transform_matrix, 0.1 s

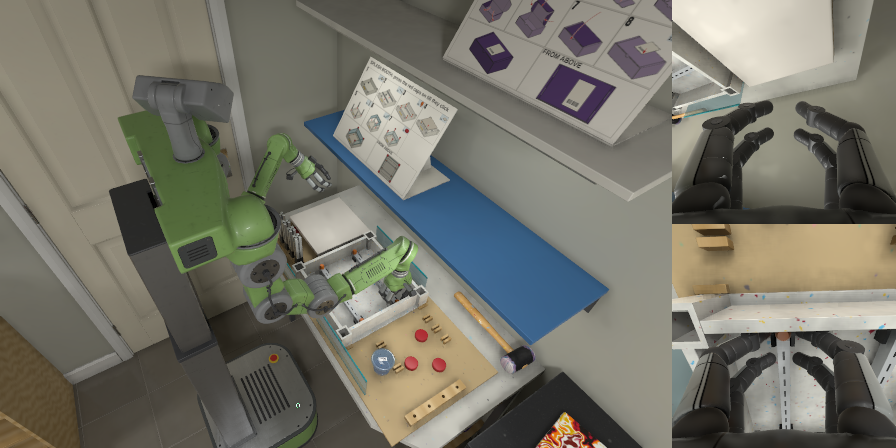R 537 -197 54, 0 1 -100, -100 0 0, 26, tips 18 -22 146, 18 20 147, -18 18 146, -18 -18 146. L 542 302 229, 58 -27 -76, 42 91 0, 24, tips 18 20 147, 18 -20 146, -18 -20 147, -18 20 146. Base. Camera -67 -807 1240, 36 61 -70, 86 -51 0
right matrix: -0.003 -1.000 -0.004 0.537 -1.000 0.003 0.006 -0.197 -0.006 0.004 -1.000 0.054; gripper: 0.026; thumb: 0.018 -0.022 0.146; index: 0.018 0.020 0.147; middle: -0.018 0.018 0.146; ring: -0.018 -0.018 0.146
left matrix: -0.695 0.419 0.585 0.542 0.320 0.908 -0.271 0.302 -0.644 -0.001 -0.765 0.229; gripper: 0.024; thumb: 0.018 0.020 0.147; index: 0.018 -0.020 0.146; middle: -0.018 -0.020 0.147; ring: -0.018 0.020 0.146
base: 0.000 0.000 0.000

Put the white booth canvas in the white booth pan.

right matrix: -0.003 -1.000 -0.004 0.537 -1.000 0.003 0.006 -0.197 -0.006 0.004 -1.000 0.061; index: 0.018 0.021 0.147; middle: -0.018 0.020 0.146; ring: -0.018 -0.021 0.147
left matrix: -0.714 0.395 0.578 0.542 0.294 0.918 -0.264 0.303 -0.635 -0.018 -0.772 0.226; gripper: 0.031; thumb: 0.018 0.026 0.147; index: 0.018 -0.026 0.147; middle: -0.018 -0.026 0.147; ring: -0.018 0.025 0.147
